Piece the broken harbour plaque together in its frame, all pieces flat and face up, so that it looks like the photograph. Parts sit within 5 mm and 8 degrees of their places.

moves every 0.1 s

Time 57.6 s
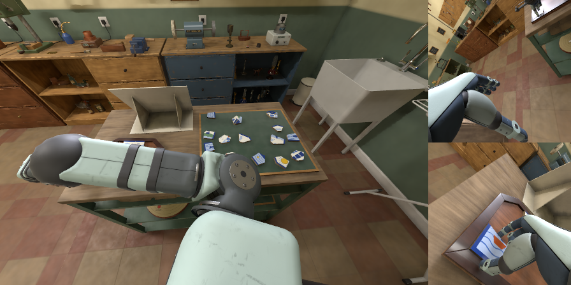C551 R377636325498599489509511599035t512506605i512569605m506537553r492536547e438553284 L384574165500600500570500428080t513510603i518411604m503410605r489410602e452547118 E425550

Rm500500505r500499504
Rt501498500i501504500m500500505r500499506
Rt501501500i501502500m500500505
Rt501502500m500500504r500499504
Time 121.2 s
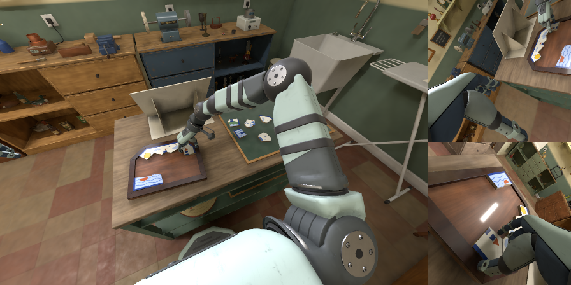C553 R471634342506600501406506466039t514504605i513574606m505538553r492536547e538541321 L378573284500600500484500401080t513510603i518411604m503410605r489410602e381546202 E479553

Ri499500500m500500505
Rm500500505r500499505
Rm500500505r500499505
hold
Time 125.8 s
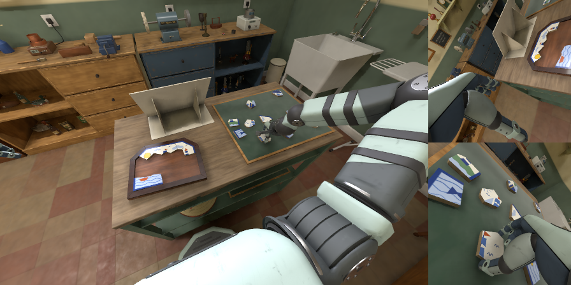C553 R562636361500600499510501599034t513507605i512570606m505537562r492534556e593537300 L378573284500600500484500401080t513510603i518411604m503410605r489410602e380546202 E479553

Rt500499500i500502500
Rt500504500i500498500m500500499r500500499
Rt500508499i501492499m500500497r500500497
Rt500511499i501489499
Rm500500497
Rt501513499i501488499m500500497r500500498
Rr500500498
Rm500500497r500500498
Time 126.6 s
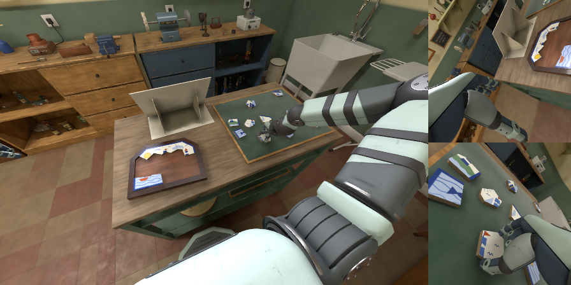C553 R562636361500600499510501599032t513509604i513569605m505537558r492534552e592537300 L378573284500600500484500401080t513510603i518411604m503410605r489410602e380546202 E479553

Rr500500498
hold
Rm500500498r500500498
R500501498
hold
Rm500501498r500501499
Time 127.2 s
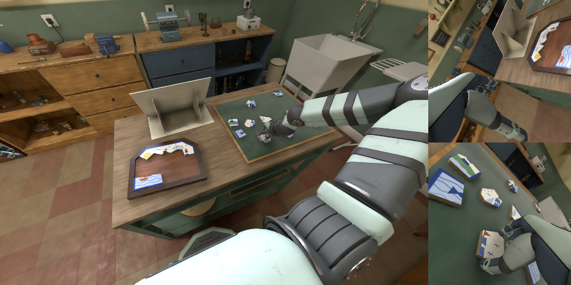C553 R562636361500600500510500599032t513509604i513569605m505537554r492534549e593537300 L378573284500600500484500401080t513510603i518411604m503410605r489410602e380546202 E479553

hold
hold
R501493499500501500500
R500484500r500501499
R491475503
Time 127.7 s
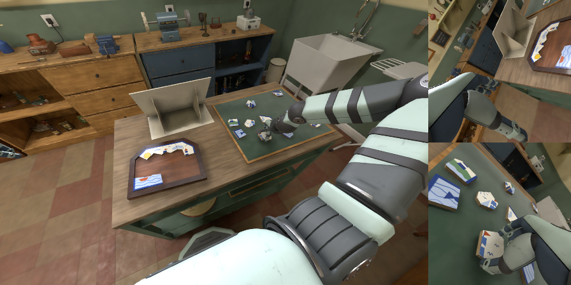C553 R562631361500600499511501599032t513509604i513569605m505538552r492535548e592535299 L378573284500600500484500401080t513510603i518411604m503410605r489410602e380546202 E479553

R479471507
R462477514501500500500
R447488519502500500500
R439496519503499499500
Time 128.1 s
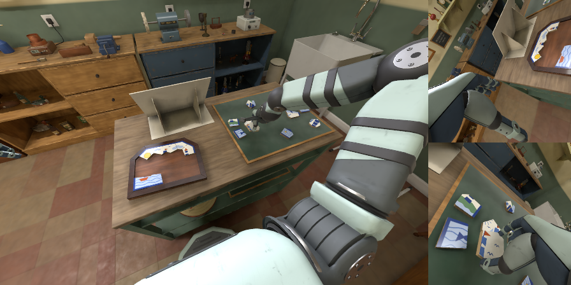C553 R543623368501600501511499599032t513509604i513569605m505538552r492536547e578528304 L378573284500600500484500401080t513510603i518411604m503410605r489410602e380546202 E479553

R437499516503499500500
R435500509503500501500
R435500502503500500500e444503513
R436500495503499500500
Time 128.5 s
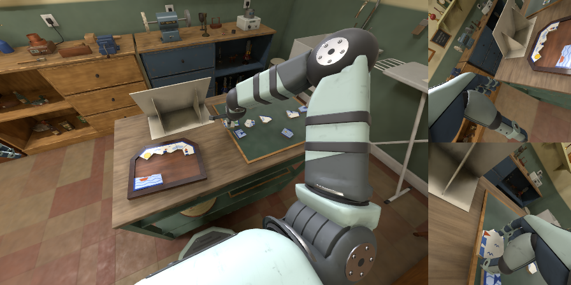C553 R514623372501600506510494599032t513509604i513569605m505538552r492536547e552528313 L378573284500600500484500401080t513510603i518411604m503410605r489410602e381546201 E479553

R437500488503499500500
R439500479503499500500
R441499472504499500500
R445500466
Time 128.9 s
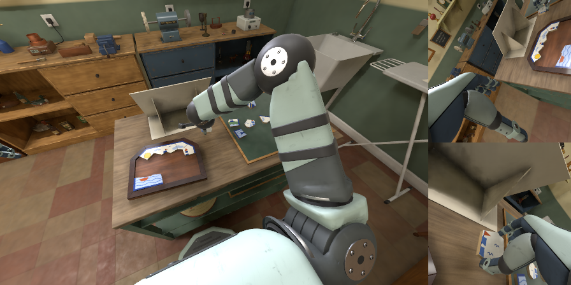C553 R487623362501599510509490599032t513509604i513569605m505538552r492536547e529529311 L378573284500600500484500401080t513510603i518411604m503410605r489410602e381546201 E479553

R449501460503500500500
R453501455503500500500
R457501453502499500500
R464504458502499500500e467509480
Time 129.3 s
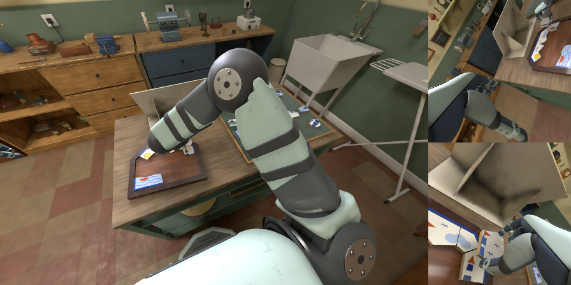C553 R467623343501599514508486599032t513509604i513569605m505538552r492536547e509530301 L378573284500600500484500401080t513510603i518411604m503410605r489410602e381546202 E479553

R472508465502500500500e474516491
R483512477e482516497
R492513489e489512498
R497509496e494507499
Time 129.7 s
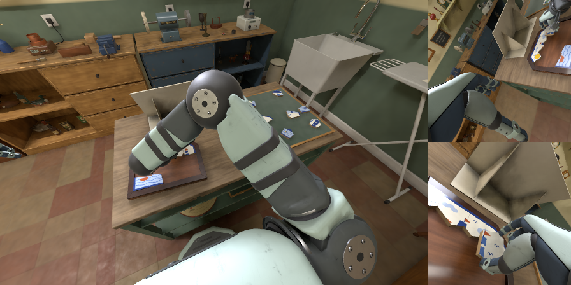C553 R460628335501599515508485599032t513509604i513569605m505538552r492536547e500536298 L378573284500600500484500401080t513510603i518411604m503410605r489410602e381546202 E479553

hold
hold
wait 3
R502500500
R503500500
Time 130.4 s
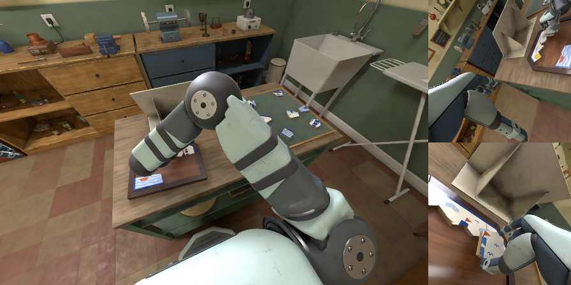C553 R460628335501599515508485599032t513509604i513569605m505538552r492536547e500537298 L378573284500600500484500401080t513510603i518411604m503410605r489410602e381546202 E479553

hold
hold
hold
R500504499500499499500
R500507498500498498500
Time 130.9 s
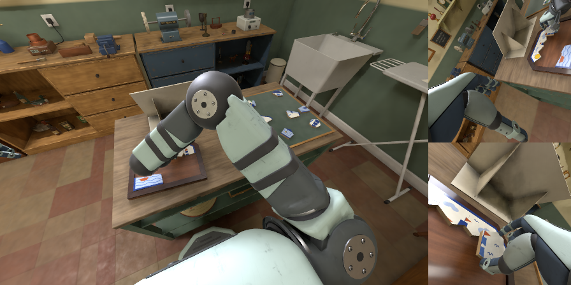C553 R460629335501599515507485599032t513509604i513569605m505538552r492536547e500537298 L378573284500600500484500401080t513510603i518411604m503410605r489410602e381546202 E479553

R501508499
R501507499e500508506
R501507499e501509508
R501507500e500509507
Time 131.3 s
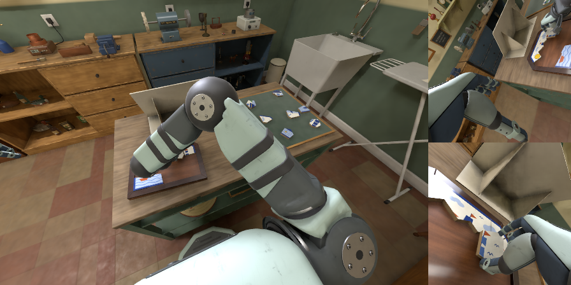C553 R460632335502599515506485599032t513509604i513569605m505538552r492536547e499540300 L378573284500600500484500401080t513510603i518411604m503410605r489410602e381546202 E479553

R501506500
R501506500
R501504502
R501502503
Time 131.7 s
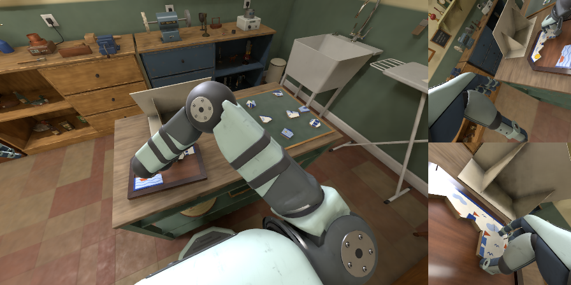C553 R460634335502599515506485599032t513509604i513569605m505538552r492536547e499543301 L378573284500600500484500401080t513510603i518411604m503410605r489410602e381546202 E479553

hold
R502500500
hold
hold
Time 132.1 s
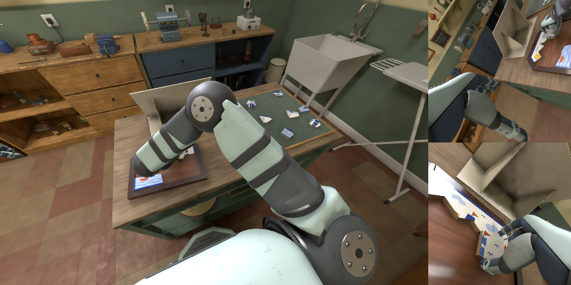C553 R460634336502599515506485599032t513509604i513569605m505538552r492536547e499543301 L378573284500600500484500401080t513510603i518411604m503410605r489410602e381546202 E479553

Rt501509499i500491499
Rt500503500i500497500
Rt500499500i500501500
hold
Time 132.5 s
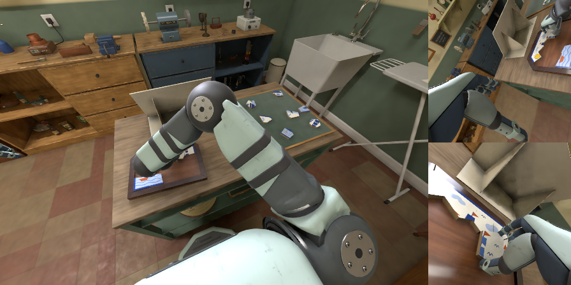C553 R460634336502599515506485599034t513507604i512571605m505538552r492536547e499543301 L378573284500600500484500401080t513510603i518411604m503410605r489410602e381546202 E479553

Rt500499500i500501500
Ri500501500
Rt500497500i500503500
Rt500496500i500504500
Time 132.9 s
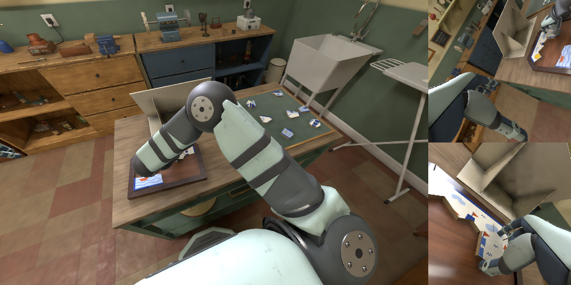C553 R460634336502599515506485599037t513505604i512573605m505538552r492536547e499543301 L378573284500600500484500401080t513510603i518411604m503410605r489410602e381546202 E479553

hold
Rt500498500m500499504r500499504
Rm500498506
Rt500501500m500499506r500499505
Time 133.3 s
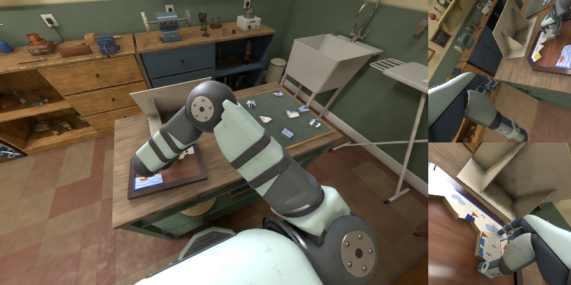C553 R460634336502599515506485599041t513502604i512575605m505536557r492535551e499543301 L378573284500600500484500401080t513510603i518411604m503410605r489410602e381546202 E479553

Rt500501500m500500505r500499504
Rm500501504r500499504
Rm500500503
R501499500m500500502
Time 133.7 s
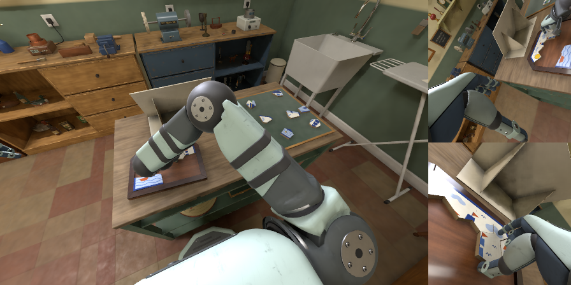C553 R460634336502599515506485599040t513503604i512575605m505537562r492534555e499543301 L378573284500600500484500401080t513510603i518411604m503410605r489410602e381546202 E479553

R501493500499500500500
R503485500498500500500
R515478505497498501500
R530476511497495500500
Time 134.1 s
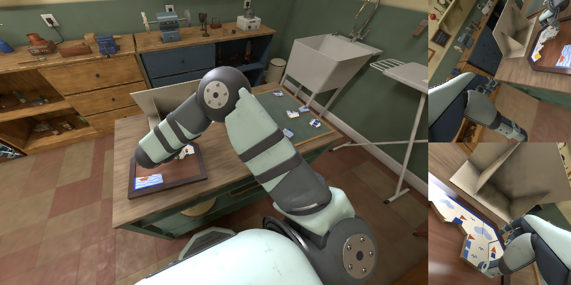C553 R464627338502599512504488599040t513503604i512575605m505536562r492534555e505537303 L378573284500600500484500401080t513510603i518411604m503410605r489410602e381546202 E479553

R546484519497491500500
R557493524497489499500t500499500i500501500
R563498525498489499500e574490523
R564500523498489499500e580497519
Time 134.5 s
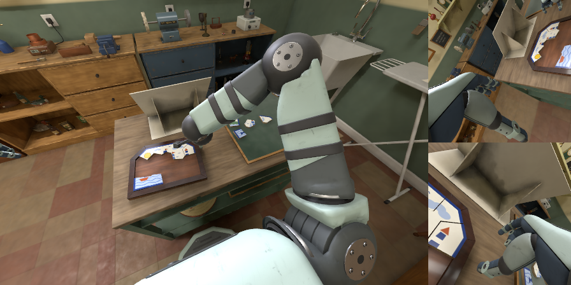C553 R485623346502600509490491599041t513503604i512576605m505536562r492534555e531529311 L378573284500600500484500401080t513510603i518411604m503410605r489410602e381546202 E479553

R564501521498489499500
R565501520498489500500
R566501519498488500500
R567501518499488499500
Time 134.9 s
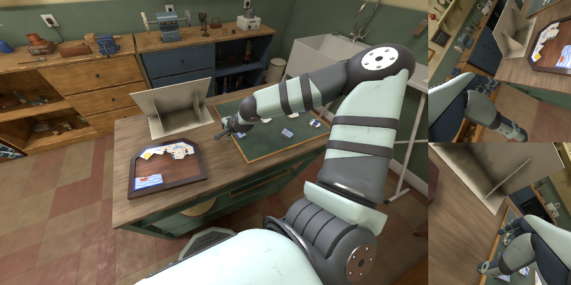C553 R517623356501600506471495596041t513503604i512576605m505536562r492534555e570533312 L378573284500600500484500401080t513510603i518411604m503410605r489410602e380547201 E479553

R567501516499488499500e584534471
R566501514498488499500i500501500e576542465
R567501512498488499500
R566501511499488499500t500499500e551561464
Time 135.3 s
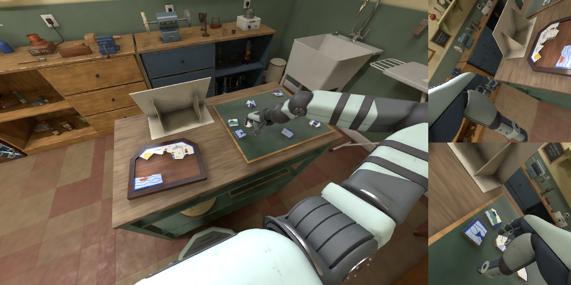C553 R542623362501600504457497590041t513502604i512576605m505536562r492534555e603550297 L378573284500600500484500401080t513510603i518411604m503410605r489410602e380547202 E479553

R565502510499488500500e537575471
R566503508498488500500
R569503505498489499500e510540485
R567502504499489499500e505515492
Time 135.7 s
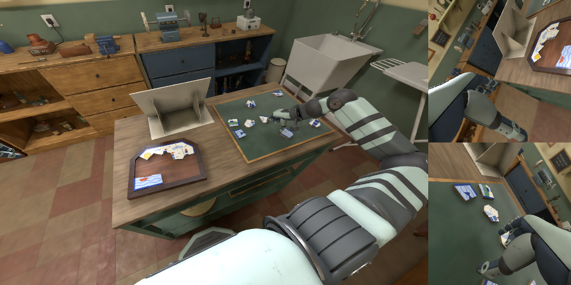C553 R571623366499600502441498581042t513502604i512577605m505536562r492534555e614577286 L378573284500600500484500401080t513510603i518411604m503410605r489410602e380547201 E479553

R560507503499490499500
R548511503499492499500
R530514502499495498500
R515514500
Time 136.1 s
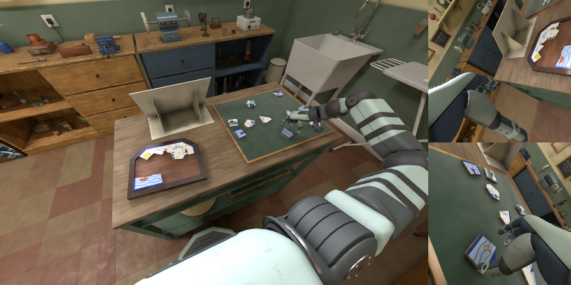C553 R592628367500600500431500573042t513502604i512577605m505536562r492534555e614576286 L378573284500600500484500401080t513510603i518411604m503410605r489410602e380547201 E479553

R505509499
R501504499500500500500
hold
R500500500
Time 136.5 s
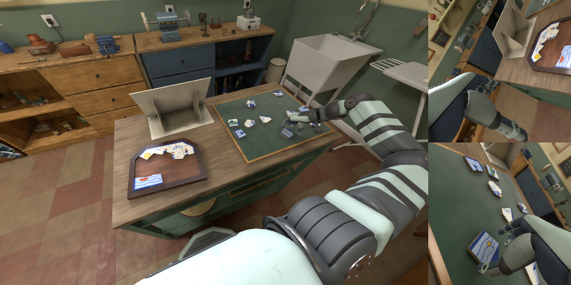C553 R593630367500600500431500573042t513502604i512577605m505536562r492534555e614576286 L378573284500600500484500401080t513510603i518411604m503410605r489410602e380547202 E479553

R500501500
R499505500
R499509501499500499500
R500511501
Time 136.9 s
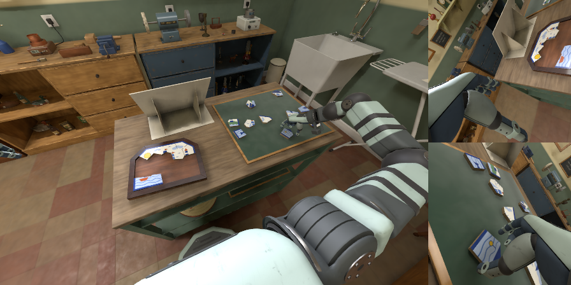C553 R592633368501600499431501573042t513502604i512577605m505536562r492534555e613575287 L378573284500600500484500401080t513510603i518411604m503410605r489410602e380547202 E479553

R500511500t500501500i500499500
R500510499t500504500i500497500
R500507499t500501500i500499500
hold
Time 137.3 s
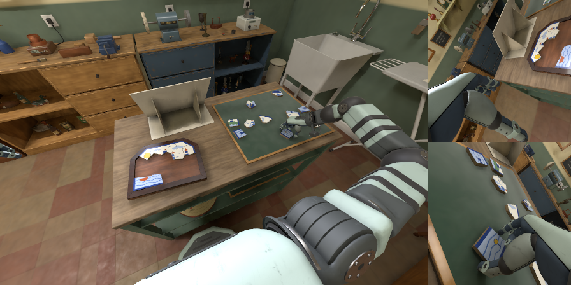C553 R592636368501600499431501573039t513504604i512575605m505536562r492534555e613575287 L378573284500600500484500401080t513510603i518411604m503410605r489410602e380547202 E479553

hold
Rt500501500i500499500
Rt500505500i500495500
Ri500496500
Rt500504500i500496500
Rt500504500i500496500
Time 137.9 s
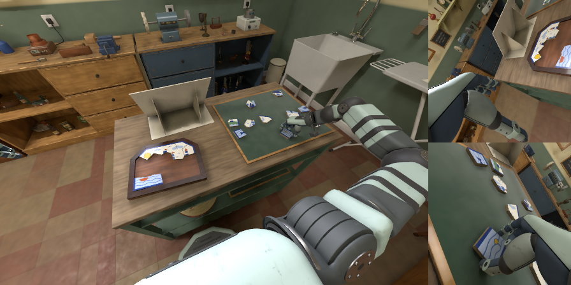C553 R592636368501600499431501573034t513507604i512571605m505536562r492534555e613575287 L378573284500600500484500401080t513510603i518411604m503410605r489410602e380547202 E479553

Ri500496500
Rt500501500i500499500
Rt500504500i500495500m500500499
Rt501509499i501491499m500500497r500500498
Rt501511499i501489499
Rm500500497r500500497
Rt500513499i501488499m500500497
Rr500500498
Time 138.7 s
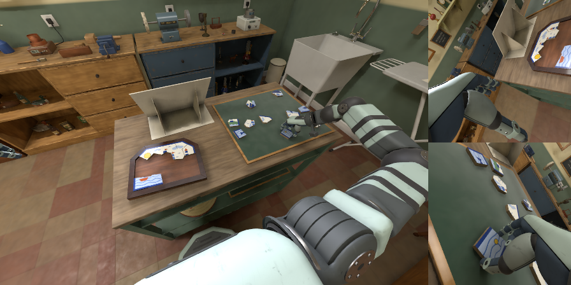C553 R592636368501600499431501573031t513509604i513568605m505537558r492534552e613575287 L378573284500600500484500401080t513510603i518411604m503410605r489410602e380547202 E479553

Rm500500497r500500498
hold
Rm500500498r500500498
Rm500500498r500500498
R499500499
hold
